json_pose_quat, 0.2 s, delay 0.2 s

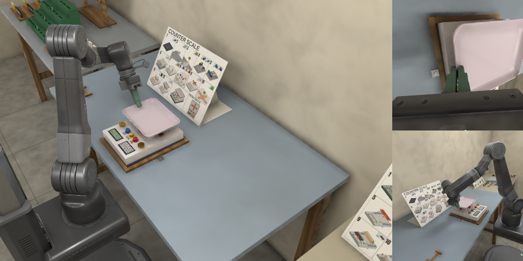R 433 229 112, -1 -45 -89, -1 -89 45, 2. Base. Camera -114 -931 1050, 44 61 -65, 80 -60 -1
{"arm": {"position": [0.433, 0.229, 0.112], "rotation": [0.233, 0.972, -0.004, -0.002], "gripper": 0.002}, "base": [0.000, 0.000, 0.000]}

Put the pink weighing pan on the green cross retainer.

{"arm": {"position": [0.434, 0.230, 0.104], "rotation": [0.235, 0.972, -0.004, -0.002], "gripper": 0.000}}
